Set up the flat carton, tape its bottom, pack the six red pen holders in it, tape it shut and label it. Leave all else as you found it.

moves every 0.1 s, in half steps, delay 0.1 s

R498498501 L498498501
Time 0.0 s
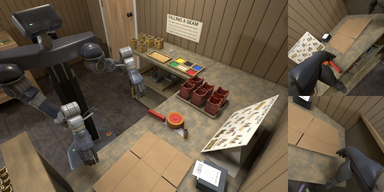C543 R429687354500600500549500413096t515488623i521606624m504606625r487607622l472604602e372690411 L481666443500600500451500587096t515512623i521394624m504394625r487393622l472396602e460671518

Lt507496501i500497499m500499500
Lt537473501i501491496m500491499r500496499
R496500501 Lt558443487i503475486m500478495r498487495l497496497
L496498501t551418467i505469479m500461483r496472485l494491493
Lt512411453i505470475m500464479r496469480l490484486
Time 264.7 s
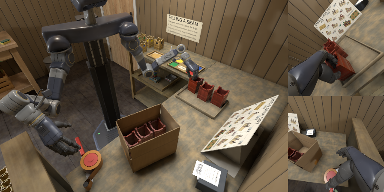C543 R421641346537586536550514415096t515488623i521606624m504607625r487607622l471605602e371651398 L588691503517598492445516582016t515469624i524437625m506438625r490460566l479461560e503683522

Li499500500
hold
L498500501
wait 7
Le496498515
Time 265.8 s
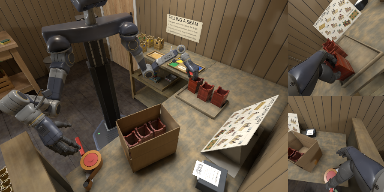C543 R421641346537586536550514415096t515488623i521606624m504607625r487607622l471605602e371651398 L588691503517598493444516582016t515469624i523437625m506438625r490460566l479461560e503683522

Le493496529
Le493494532
L498498501e493494532
Le495494531
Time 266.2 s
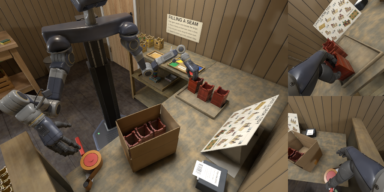C543 R421641346537586536550514415096t515488623i521606624m504607625r487607622l471605602e371651398 L588691503517598493444516582016t515469624i523437625m506438625r490460566l479461560e501681529

hold
hold
hold
hold
hold
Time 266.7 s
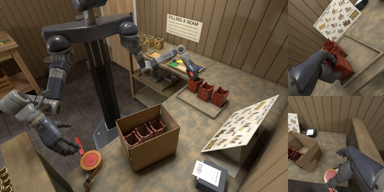C543 R421641346537586536550514415096t515488623i521606624m504607625r487607622l471605602e371651398 L588691503517598493444516582016t515469624i523437625m506438625r490460566l479461560e501681531

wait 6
Lt500496500i500505500m500505500
hold
Li500506500m500505500
Lt500497500i500506500m500505500
Lt500497501i500506500m500501500
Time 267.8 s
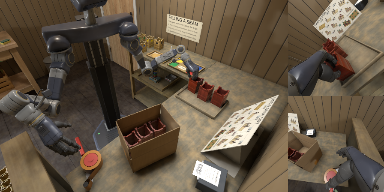C543 R421641346537586536550514415096t515488623i521606624m504607625r487607622l471605602e371651398 L588691503517598493444516582007t515465624i523442626m507443626r490460566l479461560e501681531

Li500503500
Lt500494498i499504498m499504498r500500499l500500499
Lt501486494i498508496m499508496r500500497l501500497
Lt502480491i498511495m499511495
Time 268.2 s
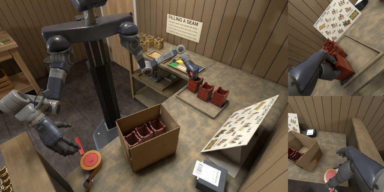C543 R421641346537586536550514415096t515488623i521606624m504607625r487607622l471605602e371651398 L588691503517598493444516582005t515464625i524445626m506444625r490460566l478461559e501681531

Lr500500497l501499497
Lt503479492i498510496r500500497l501499497
Lr500500497
Lr500500497l500500498
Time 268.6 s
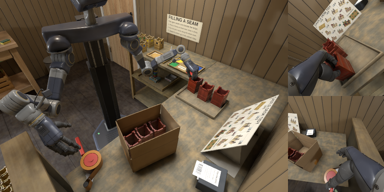C543 R421641346537586536550514415096t515488623i521606624m504607625r487607622l471605602e371651398 L588691503517598493444516582003t515463624i524446625m506445625r490460562l479460556e501681531

Lr500500497l500500498
hold
Lr500499497l500499498
hold
Le500502490
L498494501r499499499l500499499
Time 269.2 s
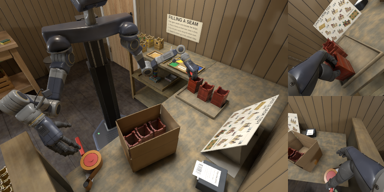C543 R421641346537586536550514415096t515488623i521606624m504607625r487607622l471605602e371651398 L588691503517598493444516582003t515463624i524446625m506445625r490459557l479459552e501681530

L498486501e506500491
L500470503e515498490
L498452501r500499499e526494484
L498430501e539488482
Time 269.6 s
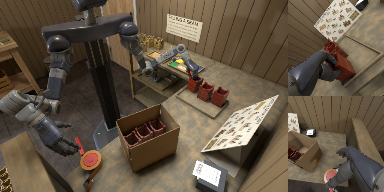C543 R421641346537586536550514415096t515488623i521606624m504607625r487607622l471605602e371651398 L588687503517598493444516582003t515463624i524446625m506445625r490458557l478459551e504680527

L498410501e549478490
L496400498
L493396493
L482404478e546464517
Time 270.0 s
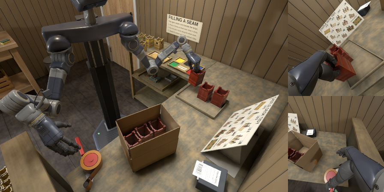C543 R422641346537586536550514415096t515488623i521606624m504607625r487607622l471605602e371651398 L588668502517598493444516582003t515463624i524446625m506445625r490458556l478459551e516674528

L467422457e533474509
L454440437
L445452421499502498500
L440458415e518492477
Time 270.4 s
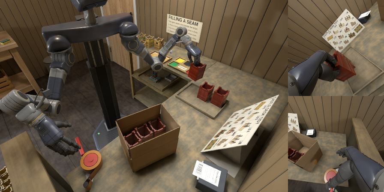C543 R421641346537586536550514415096t515488623i521606624m504607625r487607622l471605602e371651398 L581652491518598493445516582003t515463624i524446625m506445625r490458556l478459551e522670527

L438460411500502500500e523482494
L435462411e529468514
L435464411498502501500e537456518
L436462413498504501500e548442516
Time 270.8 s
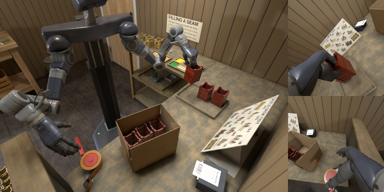C543 R421641346537586536550514415096t515488623i521606624m504607625r487607622l471605602e371651398 L568644471518598493446516582003t515463624i524446625m506445625r490458556l478459551e528663528

L437462410e556426510
L437462410e558422489
L437464410497502500500e556420468
L437464410e551420447
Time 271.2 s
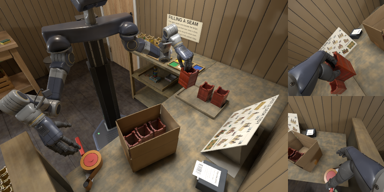C543 R421641346537586536550514415096t515488623i521606624m504607625r487607622l471605602e371651398 L554636451518598493447516584003t515463624i524446625m506445625r490458556l478459551e541646526

L435464411498502501500e547414438
L435466411e536422419
L435474411e522440402
L436482408498502501500e508454397
